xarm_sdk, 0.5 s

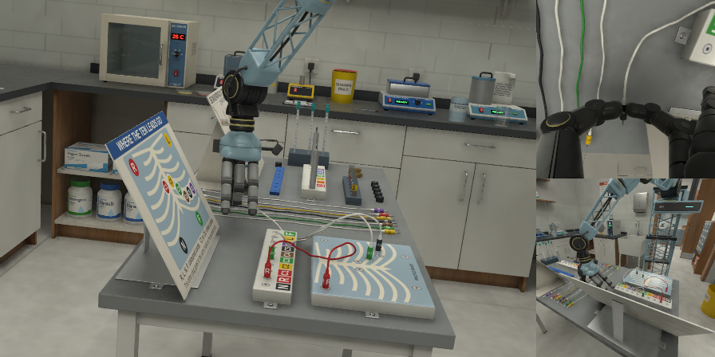R 735 -401 851, 0 12 -99, 4 99 12, 4, tips 0 -17 158, 30 117 164, 0 10 159, -30 114 165. Camera 908 1137 1298, -15 -96 -24, -99 13 9
arm.set_servo_cartesian([735.0, -401.5, 850.8, 173.2, 0.0, 177.6])
arm.set_gripper_position(21)
arm.move_thumb(0.0, -16.8, 157.5)
arm.move_index(30.3, 116.9, 163.6)
arm.move_middle(0.0, 10.3, 159.4)
arm.move_ring(-30.3, 114.5, 165.0)

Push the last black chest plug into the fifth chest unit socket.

arm.set_servo_cartesian([735.1, -401.2, 859.9, 173.1, -0.3, 177.6])
arm.set_gripper_position(0)
arm.move_thumb(0.0, -8.5, 153.6)
arm.move_index(30.3, 110.3, 167.6)
arm.move_middle(0.0, -2.5, 152.8)
arm.move_ring(-30.3, 110.9, 167.4)
